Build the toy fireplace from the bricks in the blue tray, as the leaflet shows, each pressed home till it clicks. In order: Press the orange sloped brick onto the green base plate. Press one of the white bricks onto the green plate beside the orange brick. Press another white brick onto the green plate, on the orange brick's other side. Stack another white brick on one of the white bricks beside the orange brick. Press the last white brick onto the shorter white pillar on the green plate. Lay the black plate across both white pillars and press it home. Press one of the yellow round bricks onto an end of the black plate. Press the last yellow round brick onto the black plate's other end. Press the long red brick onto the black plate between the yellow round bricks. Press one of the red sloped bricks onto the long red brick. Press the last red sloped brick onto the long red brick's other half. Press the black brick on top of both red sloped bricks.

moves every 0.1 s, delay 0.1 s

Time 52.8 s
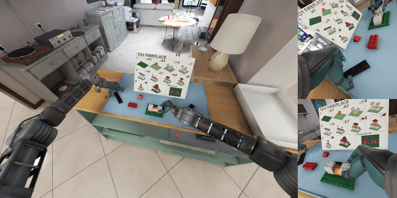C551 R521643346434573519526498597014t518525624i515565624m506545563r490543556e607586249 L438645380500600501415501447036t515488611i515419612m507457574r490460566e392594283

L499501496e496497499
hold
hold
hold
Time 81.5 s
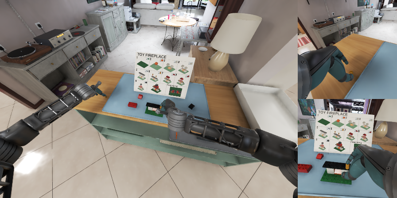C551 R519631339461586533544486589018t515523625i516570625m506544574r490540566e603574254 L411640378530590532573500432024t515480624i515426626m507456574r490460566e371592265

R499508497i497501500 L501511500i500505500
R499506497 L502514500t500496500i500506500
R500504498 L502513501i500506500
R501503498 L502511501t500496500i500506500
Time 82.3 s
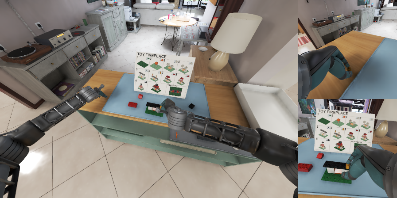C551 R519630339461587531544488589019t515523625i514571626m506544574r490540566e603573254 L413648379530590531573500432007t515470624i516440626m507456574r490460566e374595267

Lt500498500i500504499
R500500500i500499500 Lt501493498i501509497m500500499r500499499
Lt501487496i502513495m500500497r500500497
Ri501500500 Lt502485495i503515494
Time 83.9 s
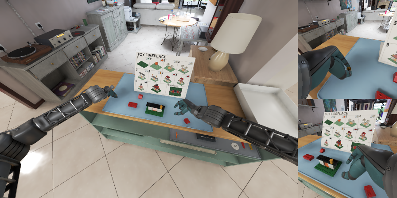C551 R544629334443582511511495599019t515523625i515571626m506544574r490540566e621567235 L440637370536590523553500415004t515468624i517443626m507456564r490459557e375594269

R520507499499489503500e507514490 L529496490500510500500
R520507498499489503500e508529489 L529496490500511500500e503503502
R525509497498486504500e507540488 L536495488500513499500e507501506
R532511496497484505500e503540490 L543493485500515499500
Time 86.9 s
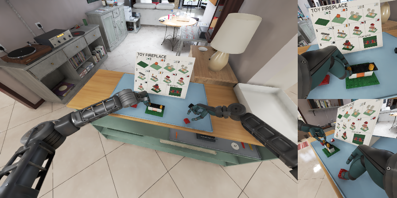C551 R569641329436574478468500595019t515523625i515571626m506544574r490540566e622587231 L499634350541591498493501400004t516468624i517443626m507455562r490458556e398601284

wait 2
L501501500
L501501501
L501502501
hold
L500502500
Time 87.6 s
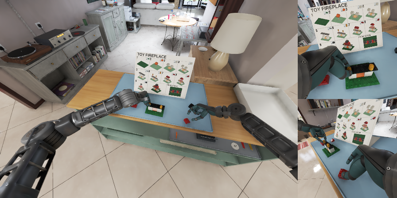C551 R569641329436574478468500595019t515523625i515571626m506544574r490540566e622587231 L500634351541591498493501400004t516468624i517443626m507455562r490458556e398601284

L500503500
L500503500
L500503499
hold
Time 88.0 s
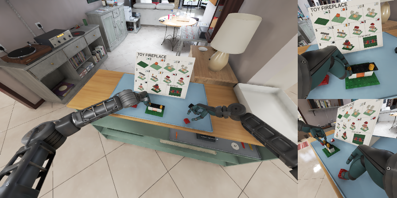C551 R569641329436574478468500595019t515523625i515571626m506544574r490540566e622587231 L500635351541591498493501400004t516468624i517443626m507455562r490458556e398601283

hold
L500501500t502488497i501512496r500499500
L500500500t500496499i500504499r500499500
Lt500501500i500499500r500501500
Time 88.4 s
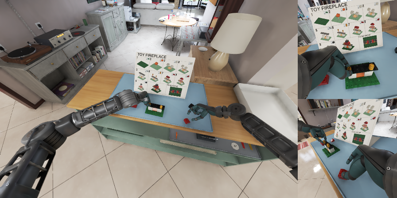C551 R569641329436574478468500595019t515523625i515571626m506544574r490540566e622587231 L500635351541591498493501400004t516468624i516443626m507455562r490457556e398601283

L500500500t500503500i500497500r500501500
Lt500505500i500495500
L500499500t500510500i500487499m500501505r500501504
L500493500t499506500i499490499m500501504r500501505e499494502
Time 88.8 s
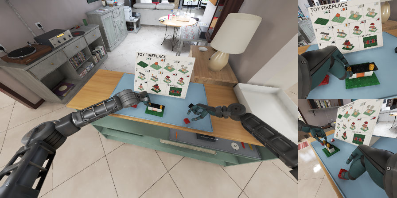C551 R569641329436574478468500595019t515523625i515571626m506544574r490540566e622587231 L500635351541591498493501400009t516471624i516440626m507455562r490458556e398601283

L500487499t499502500m500501508r500501505
L500485495i499499500m499501507r500501506
L500487489m499500506r500501505
L499493485t500499500m500500502
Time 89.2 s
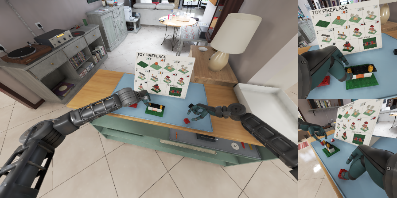C551 R569641329436574478468500595019t515523625i515571626m506544574r490540566e622587231 L500631350541591498493501400019t515477624i515430625m507457570r490459562e397599284

L499499485m500500502r500500502
L499505490
L500507495
L501509499
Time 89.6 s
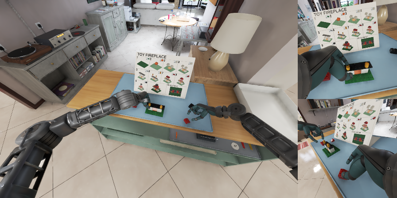C551 R569641329436574478468500595019t515523625i515571626m506544574r490540566e622587231 L500630344541591498493501400018t515476624i515430625m506457574r490460566e395599283

L500510499
L499512498
L499513497
hold
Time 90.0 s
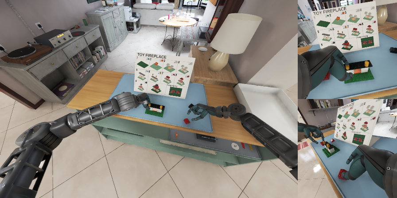C551 R569641329436574478468500595019t515523625i515571626m506544574r490540566e622587231 L500632344542591499493503400017t515476624i516432625m506457574r490460566e395600282

hold
L500510497i498498501
L500507497
R500500498 L500505498i498497501
L500503498i498497501
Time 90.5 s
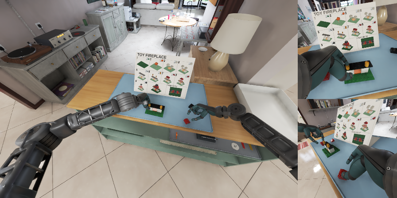C551 R569641329436574478468500595019t515523625i515571626m506544574r490540566e622587231 L500631344542591500493503400016t515476624i516432625m506457574r490460566e395600282

L500502499
L499499499
L497489500
L493479502e495488502
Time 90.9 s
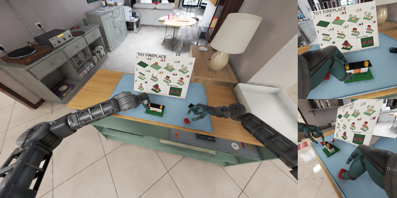C551 R569641329436574478468500595019t515523625i515571626m506544574r490540566e622587231 L500631344541591499493502400018t515476624i514430626m506457574r490460566e395600282

L480482510500501499500i501501500e485485497
L465495517500503498500e475490488
L456509521499505496500i501502499
L454517522499506495500
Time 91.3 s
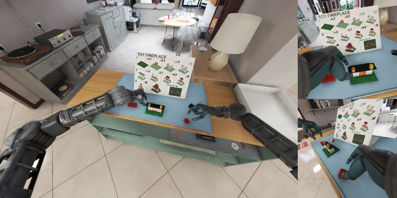C551 R569641329436574478468500595019t515523625i515571626m506544574r490540566e622587231 L492625348542591498491501400018t515476624i515429626m506457574r490460566e389595281

L456521522499507495500
L459521521500506496500
L465519519500505496500
L472518515500504497500
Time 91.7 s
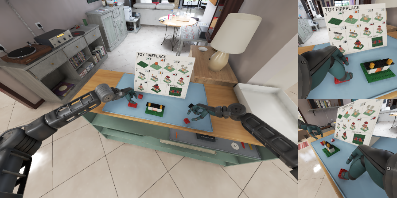C551 R569641329436574478468500595019t515523625i515571626m506544574r490540566e622587231 L474633356547588492482501402017t515476624i515431625m506457574r490460566e380595274

L482516510
L491514505500501499500
L498508502
L500504500
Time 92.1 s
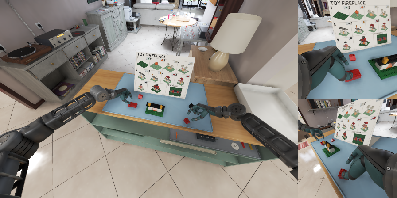C551 R569641329436574478468500595019t515523625i515571626m506544574r490540566e622587231 L466639361550586490478502402017t515476624i515431625m506457574r490460566e379597271

hold
hold
hold
L501503498t500505500i500494500
L502506496
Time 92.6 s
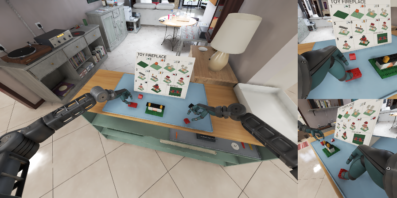C551 R569641329436574478468500595019t515523625i515571626m506544574r490540566e622587231 L466641361550586490478501402017t515476624i515431625m506457574r490460566e379597271

L502508495499500500500
L502508496t500502500
L503510498
L504511498e502502501
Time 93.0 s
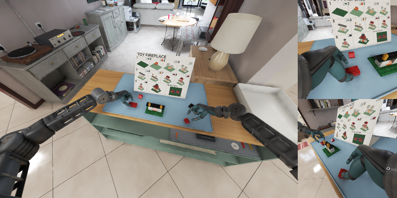C551 R569641329436574478468500595019t515523625i515571626m506544574r490540566e622587231 L466643359550586489478501402025t515480624i515425625m506457574r490460566e379598271

L504510498e501500501
L504508499
L503506500
L502506499
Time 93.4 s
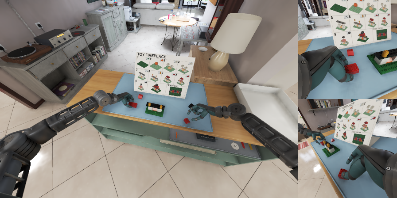C551 R569641329436574478468500595019t515523625i515571626m506544574r490540566e622587231 L468647359550586490478501402025t515481624i515425625m506457574r490460566e379599271

L501504499
hold
hold
Lt500494500i500504500
L501500501
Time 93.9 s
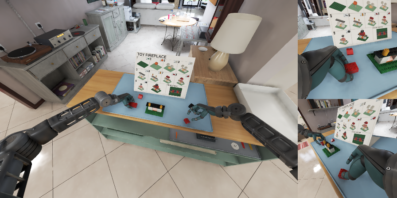C551 R569641329436574478468500595019t515523625i515571626m506544574r490540566e622587231 L468649358550586489478501402025t515481624i515425625m506457574r490460566e380599271

hold
Lt500496500i499503500
Lt500496500i499503500
Lt500496500i500504500
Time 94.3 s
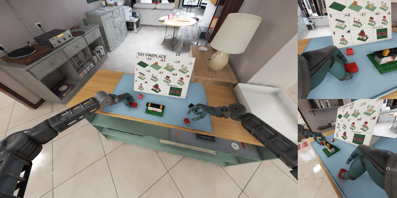C551 R569641329436574478468500595019t515523625i515571626m506544574r490540566e622587231 L469649359550586489478501402017t515475624i515429625m506457574r490460566e380599272

Lt500499500i500501500
L499498500t501488496i502512497m500500499r500500498
L499490500t502476492i503523493m500500497r500500497
L500479500t503469487i505531488
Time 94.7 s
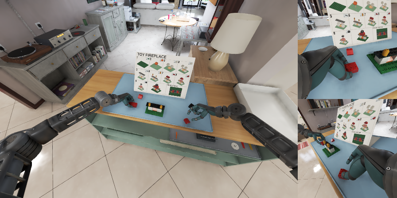C551 R569641329436574478468500595019t515523625i515571626m506544574r490540566e622587231 L468648359550586489478501402014t515472624i515431625m506457573r490460565e380599271

L502466500t503470488m500500497r500500497
L505457500m500500497r500500497
L515455499500501500500i503531488m500500497
L528460498500502500500t505471489m500500497r500500497
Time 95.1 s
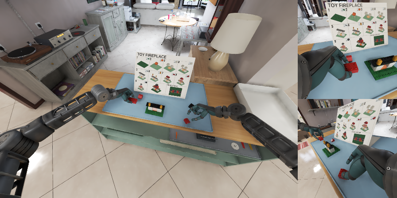C551 R569641329436574478468500595019t515523625i515571626m506544574r490540566e622587231 L469636358550586490478501402012t514471624i518431625m506457570r490460562e379596272

L542473497
L550487497500502500500t504470488m500500497r500499497e527501521
L554497496e532502522
L553499496500501500500
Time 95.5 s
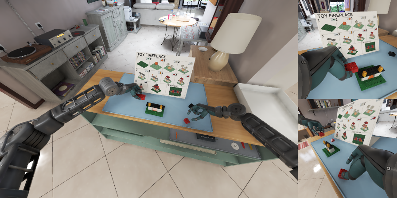C551 R569641329436574478468500595019t515523625i515571626m506544574r490540566e622587231 L487624357550586488476501403012t516471624i515431625m506457566r490459558e387594279

L551503496500501500500m500499498r500499499
L545508497
L534514497501501500500
L521518498m500499499r500499499
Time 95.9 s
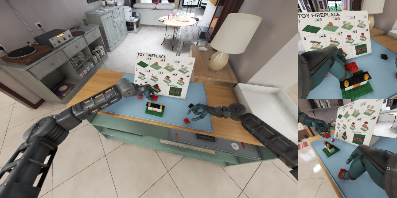C551 R569641329436574478468500595019t515523625i515571626m506544574r490540566e622587231 L507626356550586487474501403013t516471624i515431625m506456564r490458557e401597287

L509518499
L503513500
L500509500
hold
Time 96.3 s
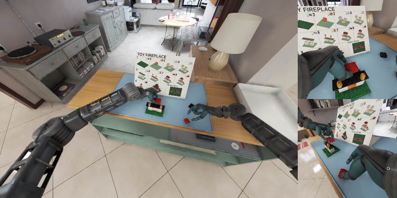C551 R569641329436574478468500595019t515523625i515571626m506544574r490540566e622587231 L511633355549586488474501403013t516471624i515431625m506455563r490457556e405600287

hold
L500500501
hold
hold
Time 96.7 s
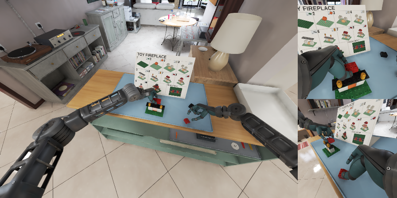C551 R569641329436574478468500595019t515523625i515571626m506544574r490540566e622587231 L511633356549586488474501403013t516471624i515431625m506455563r490457556e405601287

hold
L500500499
L500501498501501499500
L500502497
L499502495
L498501492t502470488
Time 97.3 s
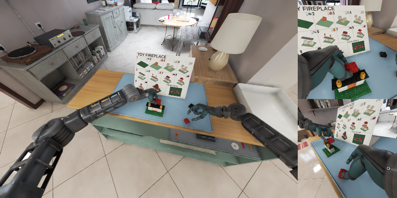C551 R569641329436574478468500595019t515523625i515571626m506544574r490540566e622587231 L511634355550586488473502404013t516471624i515431625m506455563r490457556e405601287

L497501490
L497501490
L497501490
L498501492
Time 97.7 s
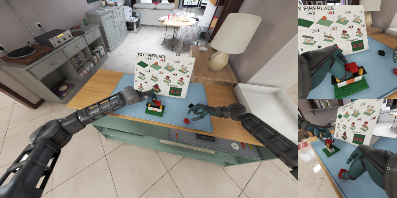C551 R569641329436574478468500595019t515523625i515571626m506544574r490540566e622587231 L511634352550586488473502404013t515471624i515431625m506455563r490457556e402602285

L499501495
hold
hold
hold
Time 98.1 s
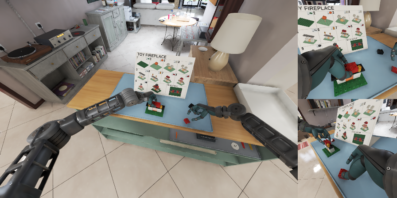C551 R569641329436574478468500595019t515523625i515571626m506544574r490540566e622587231 L510635349550586488473502404013t515471624i515431625m506455563r490457556e401602284

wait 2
L499500499500499500500
L499500498499498500500
hold
L500502500
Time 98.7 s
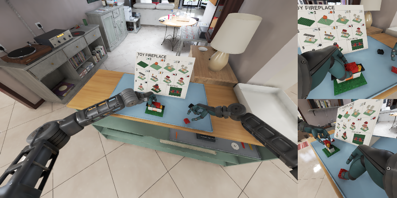C551 R569641329436574478468500595019t515523625i515571626m506544574r490540566e622587231 L510635348550586488475502403013t515471624i515431625m506455563r490457556e401602284

L501503501
L501504501
L501503502
L501502502
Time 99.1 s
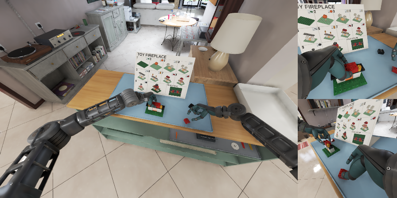C551 R569641329436574478468500595019t515523625i515571626m506544574r490540566e622587231 L510635349551586488475502403013t515471624i515431625m506455563r490457556e401603284

L500502502
L499501501
L499501500e499497501
L500502499
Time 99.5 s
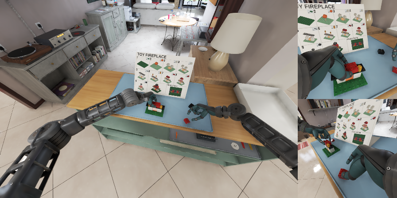C551 R569641329436574478468500595019t515523625i515571626m506544574r490540566e622587231 L510635349550586488475502403013t515471624i515432625m506455563r490457556e401603284

L500506499
L499511499
L499515498
L499518497
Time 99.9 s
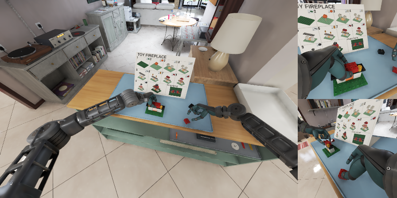C551 R569641329436574478468500595019t515523625i515571626m506544574r490540566e622587231 L510636349551585489475502403013t516472624i515432625m506455563r490457556e401602284

L499521496
L498522495
L499522495
L499522495
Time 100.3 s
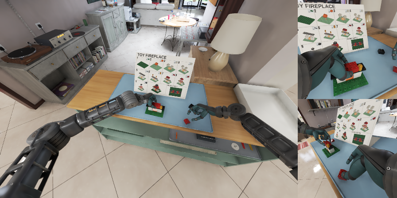C551 R569641329436574478468500595019t515523625i515571626m506544574r490540566e622587230 L510638349552585489474504403013t518472624i516432625m506455563r490457556e400603283

hold
hold
Rt500489500i500511500 L500510497t500484495i502515496
L500501499t499500500i500501500
R501500498499500500500 L500500500t500502500i500498500
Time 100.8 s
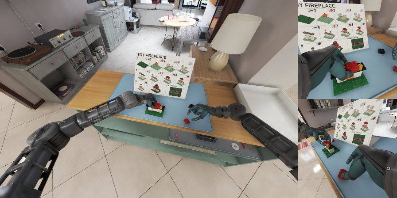C551 R569641329436574478468500595022t515521625i515573626m506544574r490540566e622587230 L510638349552585489474503403014t518472624i516432625m506455563r490457556e400603283

Lt500504500i500496500
R500500500 L500499500t500513500i500490500m500501503r500501502
L500496500t498513500i499488500m500501507r500501505
L498486501t498509500i499494500m500502507r500501505
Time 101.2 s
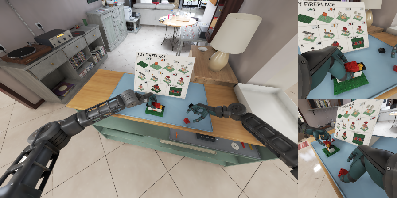C551 R569641329436573478468500595035t515512625i515581626m506544574r490540566e622587231 L509638349550586488475501403022t518478624i516426625m506455563r490457556e401603284

L495479502500499500500t498502500m500500506r500501506
L489477505500493499500m500500505r500501505
L483482507500487498500r500501504e489492498
L480489509500484498500t499500500
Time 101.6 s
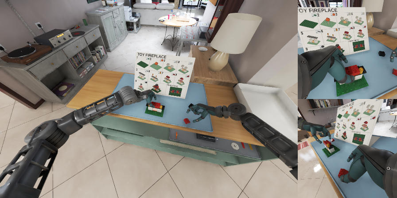C551 R569641329436573478468500595035t515512625i515581626m506544574r490540566e622587231 L508631350551585489476502403033t516486624i515420625m506457571r490459563e399601284

L480494510499483498500
L482498509499482497500r500500501
L482500509500482497500
L483502508500482498500
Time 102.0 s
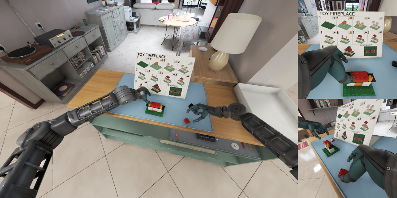C551 R569641329436573478468501595035t515512625i515581626m506544574r490540566e622587231 L499627355555583503503501400032t515486624i515420625m506457574r490460566e395600283

L484502508500482498500
L486502508501482497500
L486502507501482498500
L485502507501482498500
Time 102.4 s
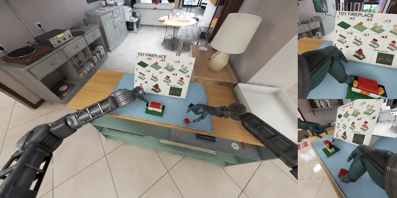C551 R569641329436573478468500595035t515512625i515581626m506544574r490540566e622587231 L493627359556581517528501404032t515486624i515420625m506457574r490460566e394603281

L486502507501482498500
L486502507501482498500e504503501
L486502507501482498500
L486502508501482498500
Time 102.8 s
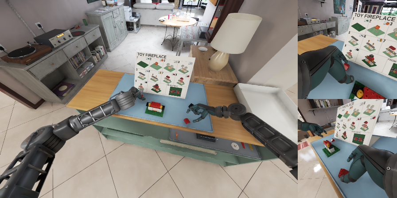C551 R569641329436573478468501595035t515512625i515581626m506544574r490540566e622587231 L487628362552579533552501415032t515486624i515420625m506457574r490460566e396605281

L486502508501483498500
L486502507502483498500
L485503508502482498500
L485504508502482499500
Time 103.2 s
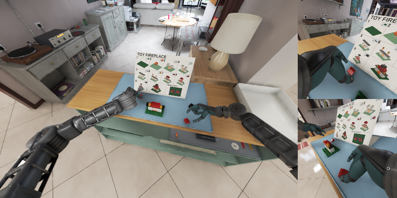C551 R569641329436573478468501595035t515512625i515581626m506544574r490540566e622587231 L481628365546577545569501428032t515486624i515420625m506457574r490460566e399607281

L485504509502482499500e511502504
L485506509502482499500
L484509509502482499500
L489515506501485499500
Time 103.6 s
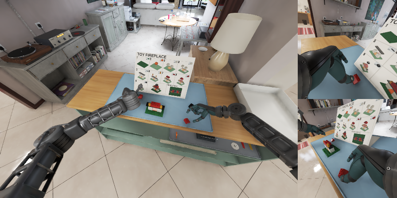C551 R569641329436573478468501595035t515512625i515581626m506544574r490540566e622587231 L473630370533574559587501451032t515486624i515420625m506457574r490460566e404608282

L495516503501488499500
L500511501501493500500
hold
hold
